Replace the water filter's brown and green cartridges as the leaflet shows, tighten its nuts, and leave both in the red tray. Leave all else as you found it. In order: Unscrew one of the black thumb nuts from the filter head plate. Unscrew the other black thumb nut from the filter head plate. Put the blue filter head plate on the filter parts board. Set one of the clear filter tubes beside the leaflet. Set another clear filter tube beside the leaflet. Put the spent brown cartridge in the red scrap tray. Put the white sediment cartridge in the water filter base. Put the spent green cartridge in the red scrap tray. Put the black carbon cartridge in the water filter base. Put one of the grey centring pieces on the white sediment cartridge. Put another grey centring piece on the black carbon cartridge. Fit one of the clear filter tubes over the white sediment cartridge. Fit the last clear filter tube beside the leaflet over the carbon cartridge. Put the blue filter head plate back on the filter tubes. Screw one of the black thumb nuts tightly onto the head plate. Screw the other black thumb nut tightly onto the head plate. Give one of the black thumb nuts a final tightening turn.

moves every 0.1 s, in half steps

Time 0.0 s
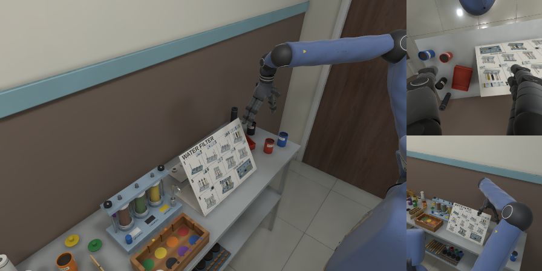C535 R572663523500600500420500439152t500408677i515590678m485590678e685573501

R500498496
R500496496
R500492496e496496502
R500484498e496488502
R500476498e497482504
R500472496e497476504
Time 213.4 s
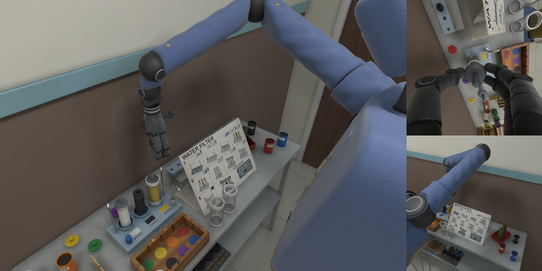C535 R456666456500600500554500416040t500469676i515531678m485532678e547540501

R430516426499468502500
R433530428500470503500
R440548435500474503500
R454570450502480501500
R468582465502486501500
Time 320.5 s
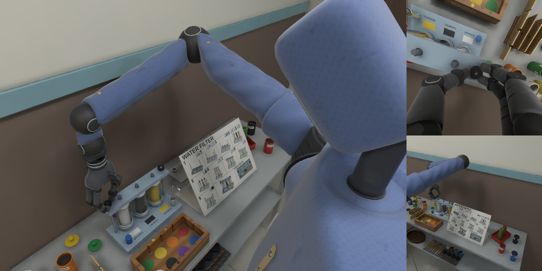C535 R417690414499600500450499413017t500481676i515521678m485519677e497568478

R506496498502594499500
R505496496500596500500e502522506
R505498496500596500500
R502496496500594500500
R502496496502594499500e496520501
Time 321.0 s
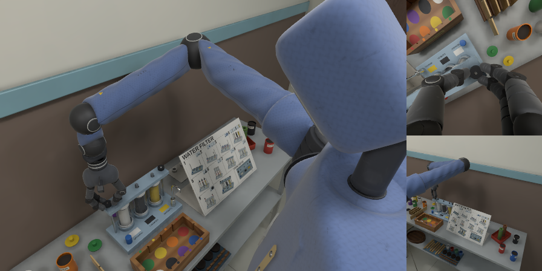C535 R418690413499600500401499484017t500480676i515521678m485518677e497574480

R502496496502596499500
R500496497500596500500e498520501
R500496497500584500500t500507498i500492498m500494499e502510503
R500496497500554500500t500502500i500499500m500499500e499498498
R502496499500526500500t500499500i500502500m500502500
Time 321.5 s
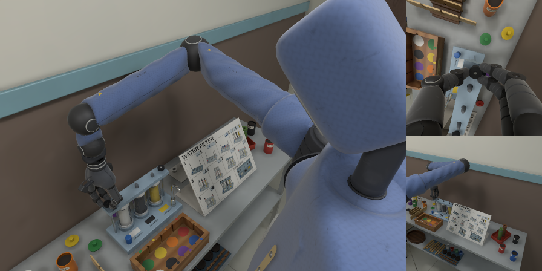C535 R418690413500600500413500550018t500479677i515521678m485518677e497576480

R502498499500510500500t500499499i500503500m500503500e498496497
Rt500498499i500504500m500504500
Rt500498500
R500496497t500498500i500503500
Ri500501500
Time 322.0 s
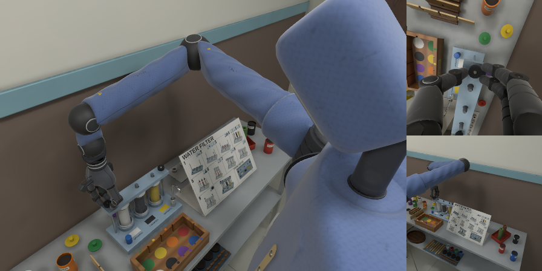C535 R418690413500600500415500552026t500476676i515525678m485522677e497575480

hold
R501496494t500499500m500501500
Rt500498500m500502500
Rm500502501
Rm500502501
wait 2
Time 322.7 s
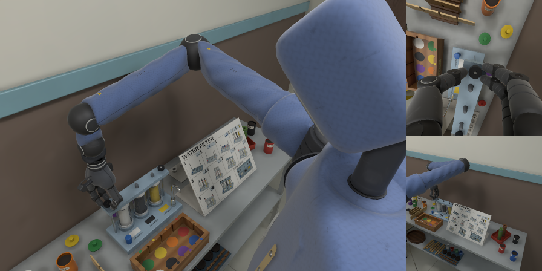C535 R418690413500600500415500552029t500473676i515525678m485525678e496575480

R500496497500472500500
R500498497500432500500e498492497
R502498496500410500500
R502498499501406502500e499486496
R502496499501406502500
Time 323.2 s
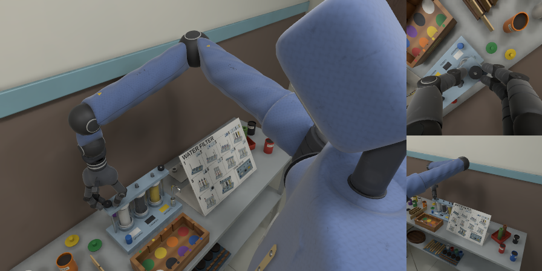C535 R418690413499600500401499486029t500473676i515525678m485525678e496572479

R502496499500406500500e499482496
R500496500500406500500
R500498500500406500500
R499496498500406500500e498482494
R499496498500406500500
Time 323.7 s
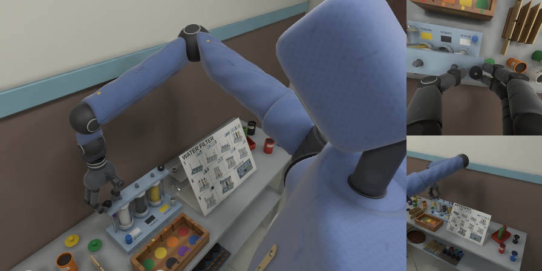C535 R417690414500600499449499414029t500473676i515525678m485525678e496566478

R500496497501406502500e497480492
R500498497501406502500
R498496497500406500500e497480492
R500498497500406500500
R499496496500406500500
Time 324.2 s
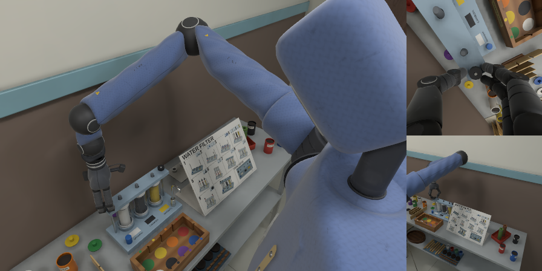C535 R417690414500600499535499407029t500473676i515525678m485525678e495560475

R499498496500404500500e494476489
R499498496501402502500
R499496496501402502500
R501496494500402500500e492478486
R499496496500402500500
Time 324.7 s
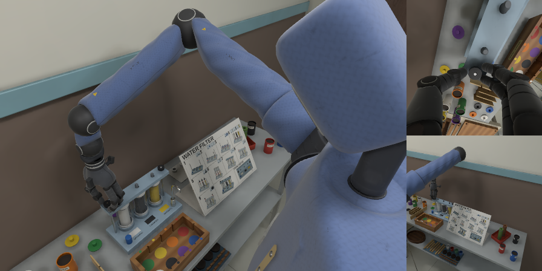C535 R417690413500600499596499473029t500473676i515525678m485525678e493553471

R500496497500402500500
R504498495500402500500e494478485
R502498496501402502500
R501496494501402502500e492474483
R504496495500402500500
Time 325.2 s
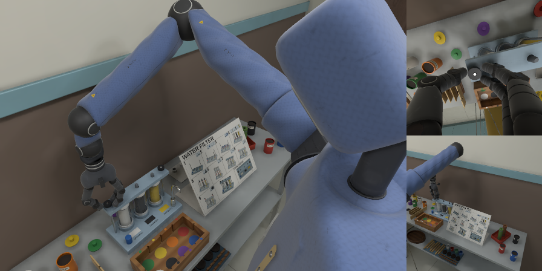C535 R417690413500600500579499561029t500473676i515525678m485525678e491546466

R502496493500402500500e493472480
R504498495500402500500i500498500m500498500
R503496498500402500500t500504501i500495500m500495500
R503496498500402500500i500495500m500495500e494476482
R503498498500402500500t500504500i500495500m500495500
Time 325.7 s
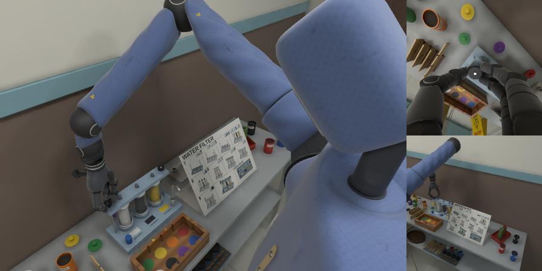C535 R417690412500600501498499600023t500476677i515522678m485521678e489538461

R503496498500402500500t500506500i500499500m500495500e493474478
R503498498500410500500t500505498i500497499m500497499
R502496496500474500500t500509496i500493497m500495497e508538531
R500498497500550500500t500513494i500489496m500491496e521582567
R498498501500588500500t500511496m500489496
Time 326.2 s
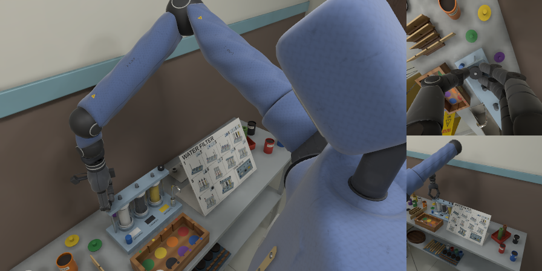C535 R417690412500600500470500595017t500480676i515519678m485519678e490541464

R499496498500598500500t500512496i500490497
R499496496500600500500
R499496498500600500500i500492497
R499498498502598499500e502532516
R500498500502598499500
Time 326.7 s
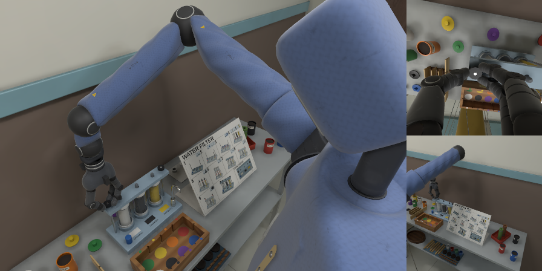C535 R417690412501600500565500576017t500479676i515518677m485518678e492551470

R500498500500598500500e505526514
R500498500500598500500
R501496502502598499500
R500496500502598499500
R503498500500598500500e504530512
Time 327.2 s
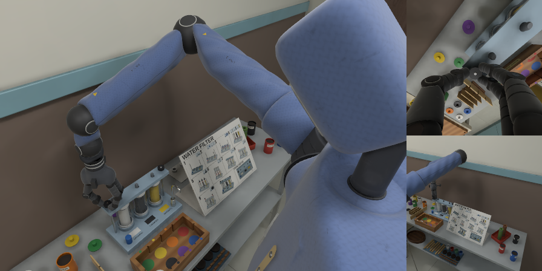C535 R417690413500600499600499493016t500480676i515519677m485518678e493559473

R503496500500598500500
R503496500502596499500e504516509
R503498500502590499500e502504503
R503496500500588500500
R504496499500590500500
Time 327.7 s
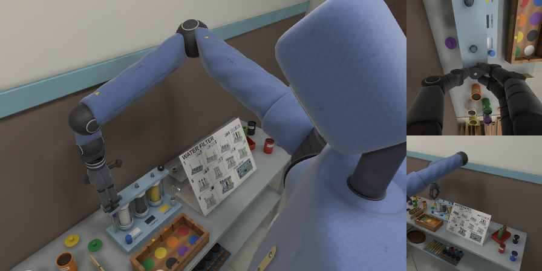C535 R417690413500600499558499419016t500480676i515519677m485519678e495562476

R504498499500594500500e504522509
R504498499502596499500
R503496498502596499500
R505496496500594500500e504526509
R505498496500592500500
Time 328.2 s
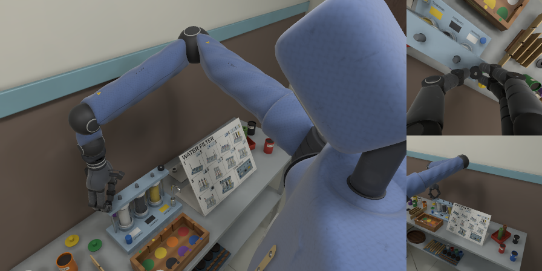C535 R417690414499600500473500404016t500480676i515519678m485519678e496568478

R505498496500594500500e503522508
R502496496500594500500t500511496i500490497m500489496
R502496496500594500500
R502496496500594500500e501524504
R502498496500592500500
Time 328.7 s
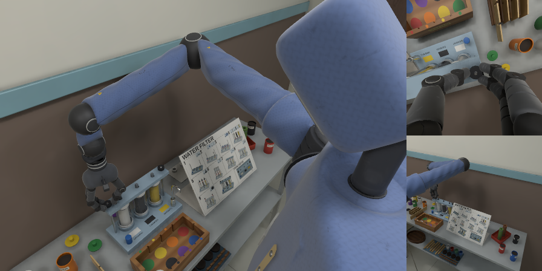C535 R418690413499600500408500461016t500480676i515519678m485519678e497574480

R502496496500592500500e500520503
R502496496500594500500
R501498494500594500500e498516501
R500498497500592500500t500510496i500492497m500491496
R500496497500566500500t500504499i500497499m500496499e500506500
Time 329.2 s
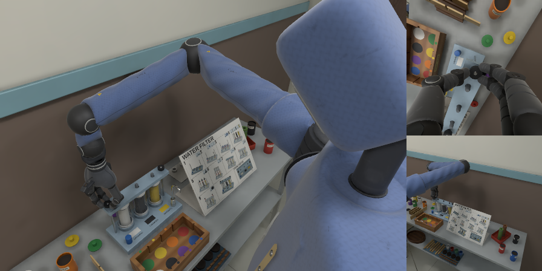C535 R418690413500600500410500544017t500480676i515519678m485518678e496578480

R500496497500534500500t500499500i500501500m500501500e502490499
R500496497500514500500t500498500i500502500m500502500
Rt500498500i500504500m500503500
Rt500497500i500504500m500504500
Rt500497500i500504500m500504500
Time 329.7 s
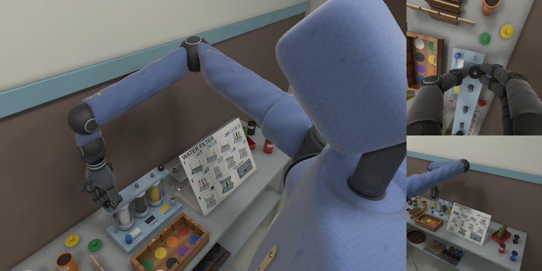C535 R418690413500600500415500552025t500476677i515523678m485523678e496577480

R502498496m500503500
R502498496500496500500m500502500
R502498496500466500500t500499500
R502496499501430502500e503486500
R502496499501410502500
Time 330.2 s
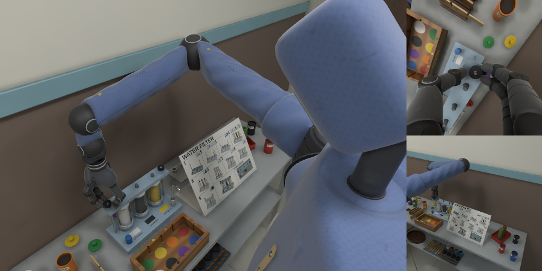C535 R418690413499600500402499520029t500474677i515525678m485525678e496575480

R502496499500406500500
R502500499500406500500e500486497
R500498500500406500500
R499496498500406500500
R499496498500406500500e499482496
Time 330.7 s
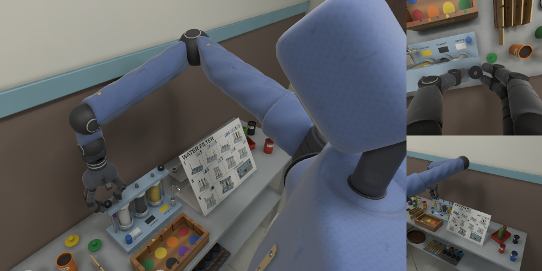C535 R418690413500600500423499436029t500473677i515525678m485525678e496570479

R500498500500406500500
R499496498501406502500
R500496497501406502500e499482496
R500498497500406500500
R499496498500406500500e497478492
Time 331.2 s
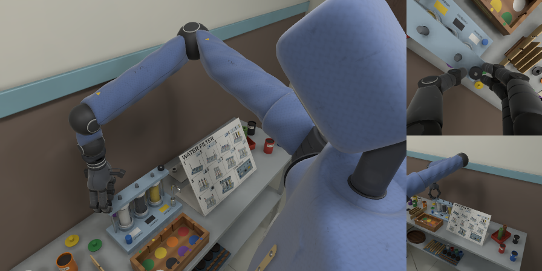C535 R417690414500600499503499400029t500473677i515525678m485525678e496565477

R498496497500406500500
R499496496500406500500
R499498496501404502500e494480489
R499498496501402502500
R501496494500402500500
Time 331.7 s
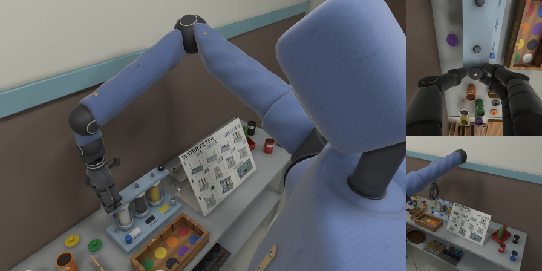C535 R417690413500600500581500441029t500473677i515525678m485525678e494558473

R501496494500402500500e493478488
R499496496500402500500
R502498496500402500500e492476486
R502496496500402500500
R501496494500402500500
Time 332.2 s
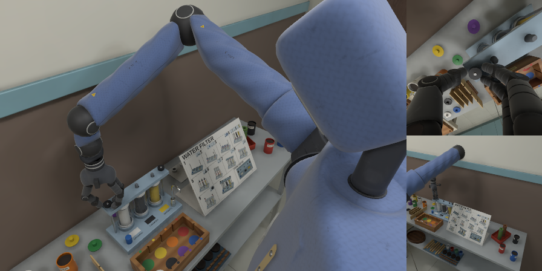C535 R417690413501600500595499530029t500473677i515525678m485525678e492551469

R504498495500402500500e494476485
R502496496500402503500
R502496496501402502500e495474484
R504498495500402500500t500503500i500498500m500498500
R504498495500402500500t500505500i500495500m500495500e493474480
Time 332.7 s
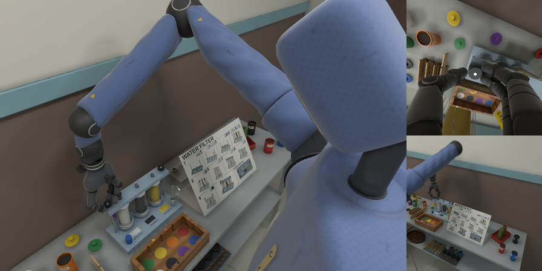C535 R417691412500600500533500594027t500475677i515524678m485524678e490543464

R503498498500402500500t500505500
R503496498500402500500t500501500i500495500m500495500
R505496496500402500500t500500499i500495500m500495500e494474479
R504496499500416500500t500504499i500498500m500499500e496484488
R500496497500484500500t500509497i500495498m500496498e505532524
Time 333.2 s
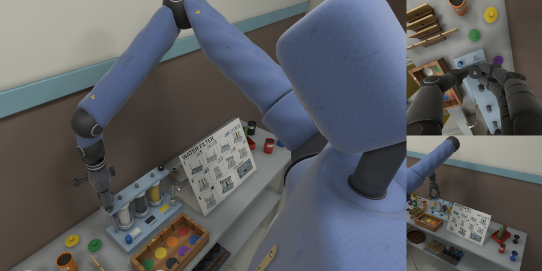C535 R418690412500600501454500589020t500477677i515521679m485519678e489535459

R498498497500558500500t500514495i500491496m500493496
R499498498500592500500t500513495i500490496m500490496
R499496498500598500500i500490497
R499496498500598500500t500513495i500491497e504532519
R499496498500600500500
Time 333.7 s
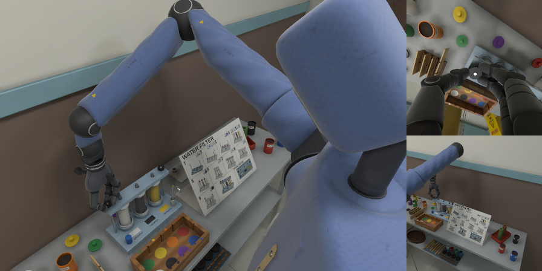C535 R417690412500600500527500596017t500479676i515519678m485518677e491546467

R499496498502600499500
R499496498502598499500e505530516
R500496500502598499500
R500496500500598500500
R500496500501598502500e506528515
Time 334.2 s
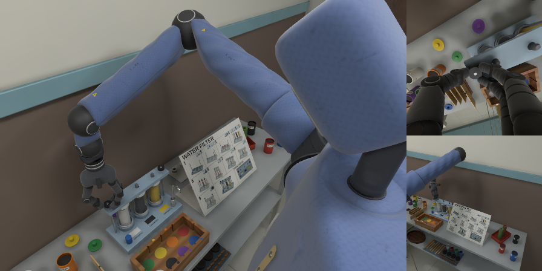C535 R417690413500600499596500526017t500479676i515519678m485518677e493554471

R501496502502598499500
R501496502502596499500
R501496502500596500500e504528512
R503496500500594500500
R503496500500590500500
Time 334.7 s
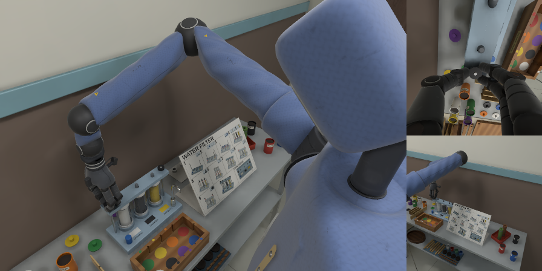C535 R417690413500600499580499441017t500480676i515519678m485518677e494561475

R503496500502588499500e505508506
R504496499502592499500e500502500
R504496499502596499500
R504496499500596500500e506524511
R506496498500594500500
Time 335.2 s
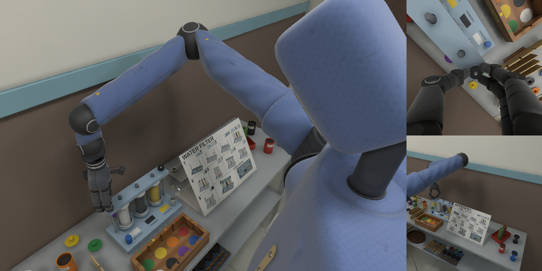C535 R417690414500600499505499400017t500480676i515520678m485519678e495565477

R506496498500594500500e503522508
R505496496500594500500
R505496496500592500500
R505496496500592500500e501522504
R504496495500594500500
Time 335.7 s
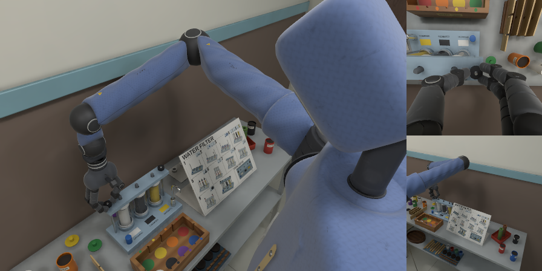C535 R418691414499600500426499433017t500480676i515520678m485519678e497570479

R502496493500594500500e500520503
R501496494499594498500
R501496494499594498500e500518503
R501496494502594499500
R501496494502594499500
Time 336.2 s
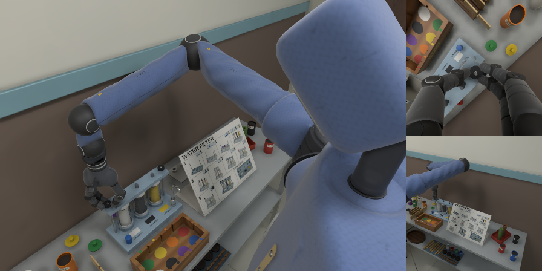C535 R418691413500600500401500516017t500480676i515520678m485519678e496575479

R499496496500588500500t500509497i500492497m500492497e500520503
R500496497500558500500t500503499i500497499m500497499e500500500
R500496497500528500500t500499500i500501500m500501500e498492497
R500496497500510500500t500499499i500503500m500503500
Rt500498499i500504500m500504500
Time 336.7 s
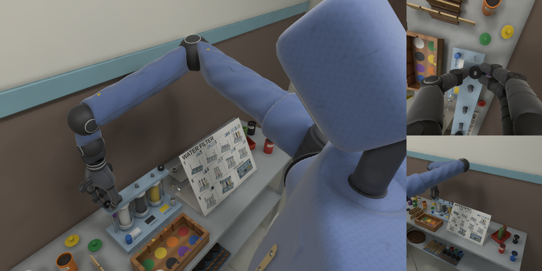C535 R418691413500600500414500552021t500477676i515522678m485520678e496576479

Rt500497500i500504500m500504500
Rt500498500
R502496496501494502500m500502500
R502498496501460502500t500499500i500501500e503492500
R502498499500426500500t500498500m500501500
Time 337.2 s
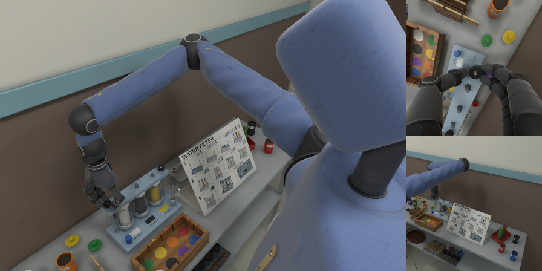C535 R418691413499600500406499533027t500475676i515525678m485524678e496574479

R502496499500410500500e499484496
R502496499500406500500m500501500
R502498499500406500500t500499501
R500498500500406500500e499484496
R500496500500406500500
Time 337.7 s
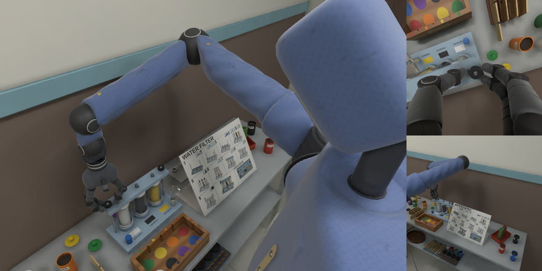C535 R418691413500600500411500455030t500473677i515525678m485525678e496569478

R499496498501406502500e498482494
R500498500501406502500
R502498499500406500500e498482494
R500496497500406500500
R498498497500408500500
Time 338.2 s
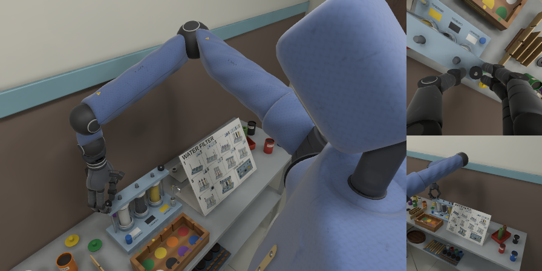C535 R417690414500600499488499401030t500473677i515525678m485525678e496564476

R498498497500406500500e493484490
R499498498500404500500
R499498496501402502500e494476489
R499498496501402502500
R499496496500402500500
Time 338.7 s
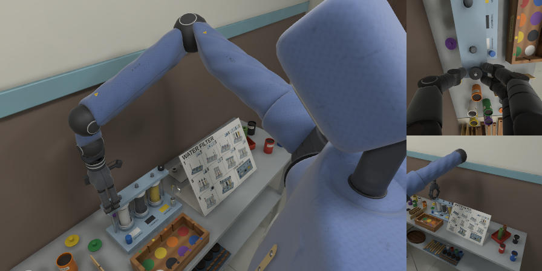C535 R417691413500600500571500430030t500473677i515525678m485525678e494557473

R499496496500402500500e496476488
R502498496500404500500
R501496494500404500500
R501496494500402500500e492478486
R502496493500402500500
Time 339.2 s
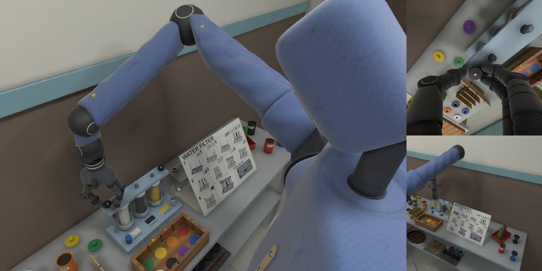C535 R417691413501600500599499515030t500472677i515525678m485525678e492550469

R502496496500402500500e491474482
R502498496500404500500
R502498496498404501500e494474482
R504496495498402501500
R504496495500402500500t500506499i500495500m500496500
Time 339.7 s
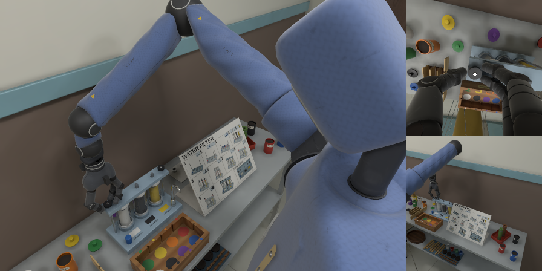C535 R417690412501600500547500588030t500473677i515525678m485525678e490542464

R504496495501402502500
R503498498500404500500t500506500i500495500m500496500e493474480
R503498498500404500500t500499500i500495500m500496500
R503496498500402500500t500499500i500499500m500496500
R503498498500418500500i500501500m500496501e496478481
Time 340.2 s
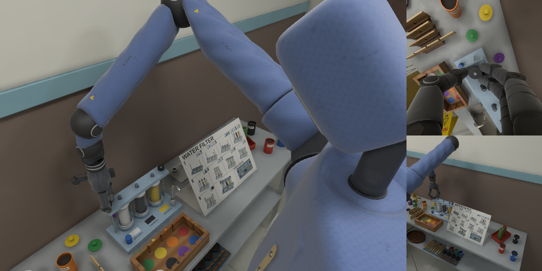C535 R418690412501600501466500594021t500476677i515520678m485519678e488534458

R502498499500456500500t500506499i500496499m500499500
Rt500511497i500492498m500496498
Rt500513496i500490497m500494497
R500498497t500510496i500492497m500495497
Rm500495498
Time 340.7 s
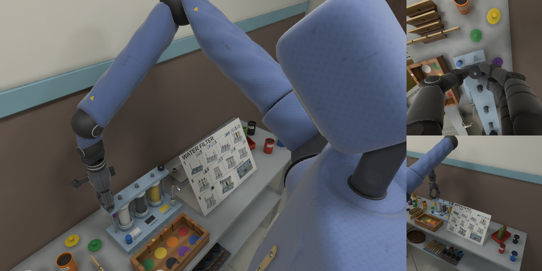C535 R418691413500600501449500586018t500478676i515519678m485518677e487532455

R499496496500514500500t500511496i500491497m500494498e505528524
R499496496500550500500e518578564
R498496497500582500500t500512495i500490496m500492497e519586566
R499496498501596502500
R498496497501600502500t500513495
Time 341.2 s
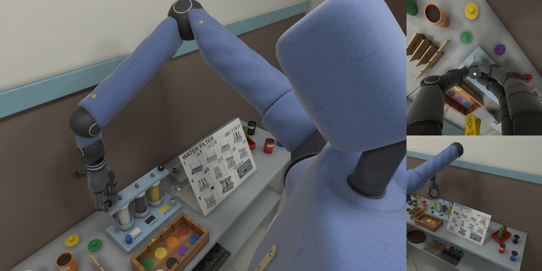C535 R417691412500600500508500600017t500478676i515518677m485517677e491545466

R498496497500600500500i500491497e504532519
R498496497500600500500
R497496500500600500500
R498496501500600500500e506530515
R500496500502598499500
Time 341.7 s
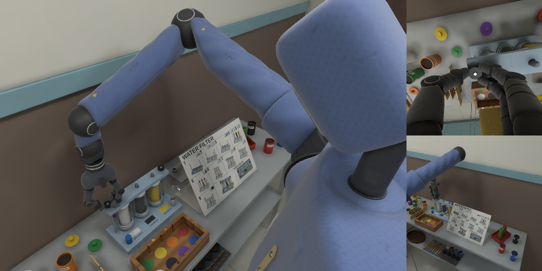C535 R417691412501600499585500552017t500479676i515519678m485518677e492553471

R500496500502598499500
R500496503500600500500e508530517
R501496502500598500500
R501496502500598500500
R501496502502598499500e508524514
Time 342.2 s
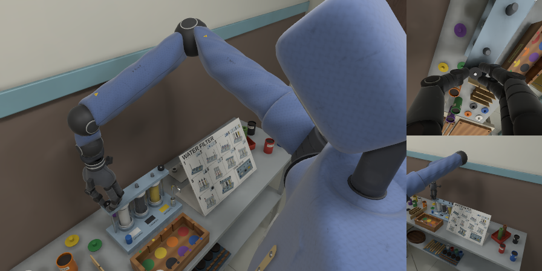C535 R417691413500600499593499463017t500479676i515519678m485518677e494561475

R504496502502596499500e504506505
R503496500502590499500
R503496500500588500500e506514508
R506496501500592500500
R506496501502594499500
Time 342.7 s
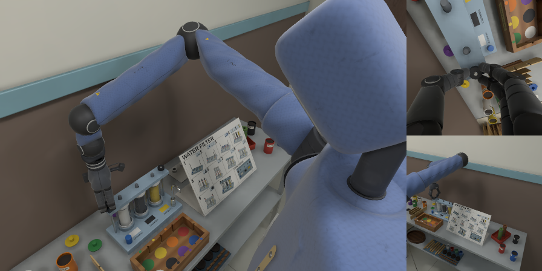C535 R417691414500600499531499405017t500480676i515519678m485519677e495564476

R504496499502594499500e500524507
R505496496500594500500
R505496496500596500500t500510496m500489496
R503496498500596500500e506522508
R500498497500478500500
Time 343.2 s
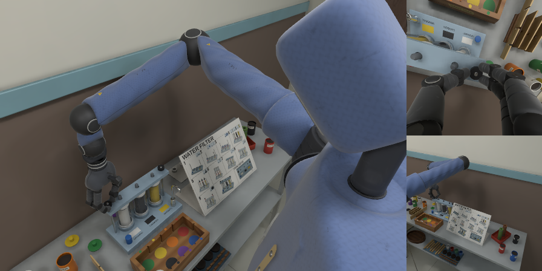C535 R418691414499600499453499412017t500480676i515518678m485521678e497570479

R498498497500438500500
hold
hold
hold
R502496499503522500500t500513495i500488496m500489496
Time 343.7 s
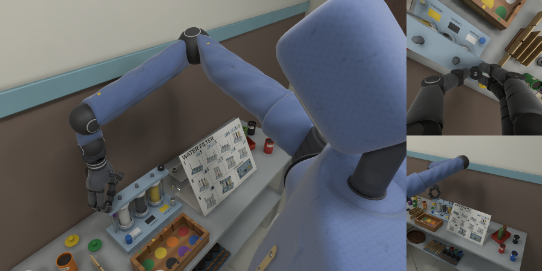C535 R417691414500600499476499403016t500480676i515519678m485519677e496569478

R502496499503544500500t500520491i500483493m500483493e499488498
R502496499500552500500e498474494
R502496499500554500500
R502494499500554500500i500485494m500482493
R502496499500554500500
